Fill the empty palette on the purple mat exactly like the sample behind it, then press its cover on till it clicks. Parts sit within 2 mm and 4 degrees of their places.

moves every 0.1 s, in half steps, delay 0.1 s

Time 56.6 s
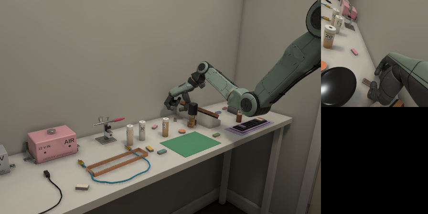C518 R523612581495600502400495508012t522534629i523578630m508553589r487549579e598576508

R497508499497494499500
R499502498500498500500
hold
hold
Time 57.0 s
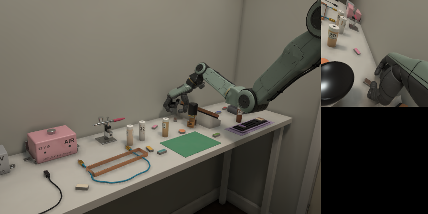C518 R522614581496600500400496504012t522534629i523578630m508553589r487549579e597573511

hold
R501516502500502500500
R503534501500504500500
R502536499500504500500
R499528498
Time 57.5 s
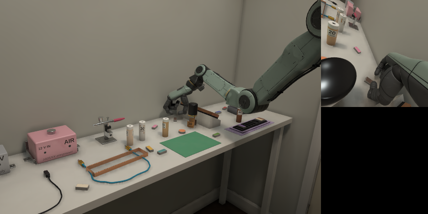C518 R523618581496600500400496505012t522534629i523578630m508553589r487549579e597574511

R499520498
R500514500
R500506500
hold
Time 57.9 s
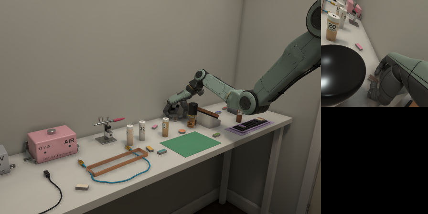C518 R522623581496600500400496506012t522534629i523578630m508553589r487549579e598575510

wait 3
Rt500503500i500497500
Rt500505500i500495500
hold
Ri500495500
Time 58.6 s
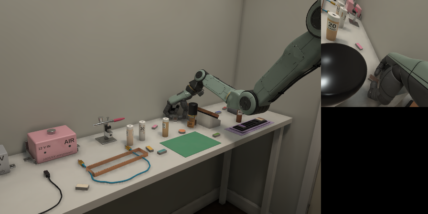C518 R522623581496600500400496506008t522537629i524576630m508553589r487549579e598575510

Ri500495500
Rt500501500i500495500
Rt500502500i500495500
Rt500500499i500499499
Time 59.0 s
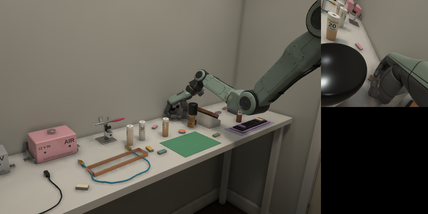C518 R522623581496600500400496506003t522539629i524570631m508553589r487549579e598575510

Rt501502498i501497498m500500498r500500498
Rt501505497i501495497m500500496r500500496
R500492500
R500474500t501507497i501494497m500500496r500500497
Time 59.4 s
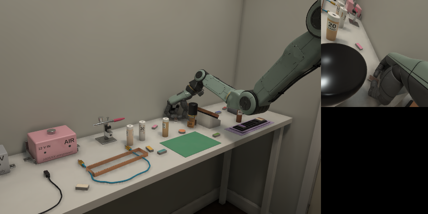C518 R522623581496600500400496506003t522539628i525569631m508553587r487549577e598575510

R503456498503506501500m500500496r500500497
R511446495508516505500m500500496r500500497
R522442493510524508500m500500496r500500497
R534440494512532511500m500500496r500501497
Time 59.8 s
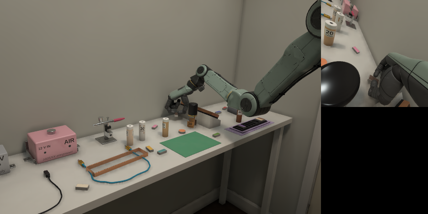C518 R523614581495600504401494512003t522539629i524569631m508553582r487549573e599577507

R544442498515538512500
R557448496514542515500m500500497r500501497
R569454493514546517500
R582466487512552518500m500501498r500501498
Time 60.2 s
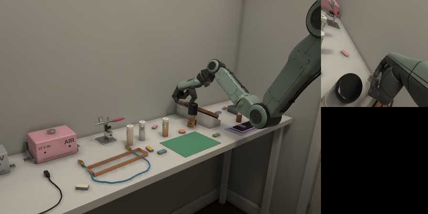C518 R533601580487598517409482538003t522539629i524569631m508553578r487550570e607585495

R588476481509556521500
R593486478506558520500r500502499
R595494477503558519500
R595500477498558518500
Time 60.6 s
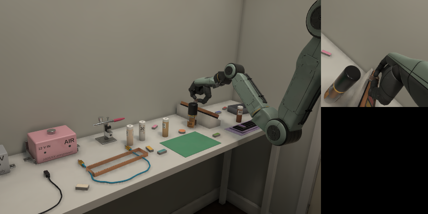C518 R552595577482594530436466569004t522539629i524569631m508554576r487551568e618593476

R596506476494560516500
R594510475493560514500
R592512476490560511500
R590514480488560508500
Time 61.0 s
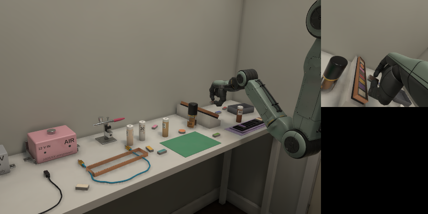C518 R573595572483593534477463590004t522539629i524569631m508554576r487552568e627596459

R588518481487560506500
R585522483485562503500
R582526487483562499500
R577530493481560496500
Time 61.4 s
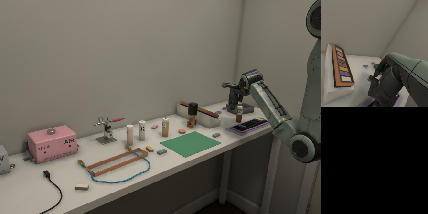C518 R595599567493595530528473592004t522539629i524569631m508554576r487552568e629596455

R573536498478560493500
R566540502478556488500
R556542509480550484500
R543542511483542485500
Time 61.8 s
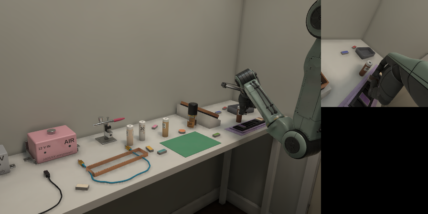C518 R609606565506598517560483578004t522539629i524569631m508554576r487552568e625596462

R530540509488532489500
R519536507492520491500
R508528502
R500518500
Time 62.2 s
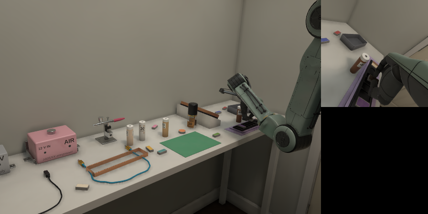C518 R617615567517598505576484562004t522539629i524569631m508554576r487552568e621595470

R500508500
hold
hold
hold
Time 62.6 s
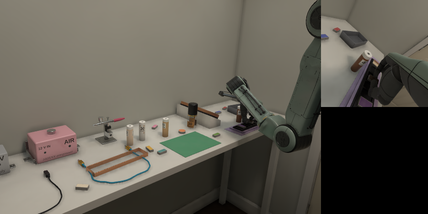C518 R617617567518598504577484562004t522539629i524569631m508554576r487552568e622595469

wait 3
R501504502501504502500
R501506502503506501500
R501504502
R500504500
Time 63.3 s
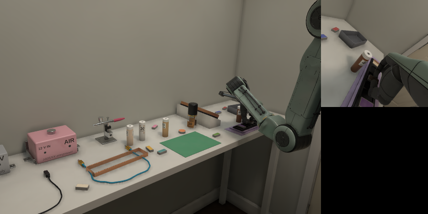C518 R617618567517598505578483560004t522539629i524569631m508554576r487552568e622595469

R496502500499500503500
R493502500499500506500
R497502499496500512500
R503504501494500520500
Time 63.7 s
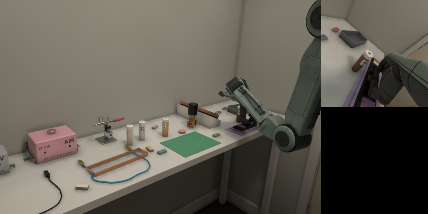C518 R616619567516599505579485560004t522539629i524569631m508554576r487552568e621595470

R508506502494500520500
R508506502495500518500
hold
R502504499499500503500
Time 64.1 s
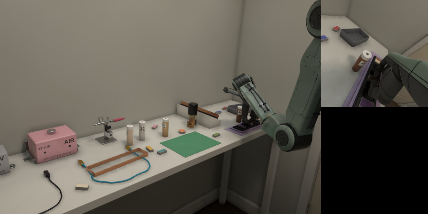C518 R617619567501600500580499560004t522539628i524569631m508554576r487552568e623594471

hold
hold
hold
R500496500501500497500
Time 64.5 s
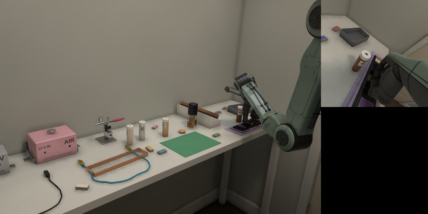C518 R617620567499600500580500560004t522539628i524570631m508554576r487552568e623595470

R499488498501500494500
R497486499504500488500
R497490499505500482500
R497496499506500480500
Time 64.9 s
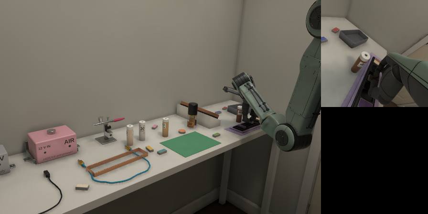C518 R617618567506600502580494560004t522539628i524570631m508554576r487552568e622595471

R497500499505500482500
R497502499502500489500
R500500500
hold
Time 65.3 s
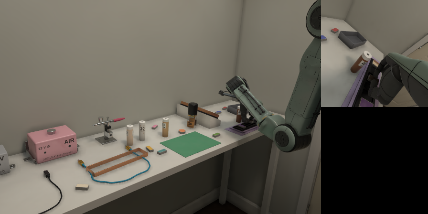C518 R617617567517598505578483560004t522539628i524570631m508554576r487552568e621595470

hold
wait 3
R500504500500502500500
R500508500499504498500
R500508500
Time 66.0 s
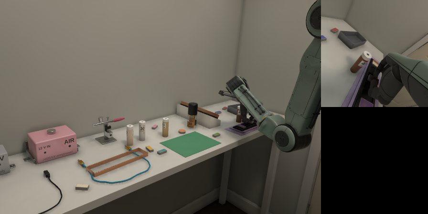C518 R617618567517598505579484559004t522539628i524570631m508554576r487552568e621595470

hold
R496502500498500501500
R493502500499500506500
R497502499496500512500
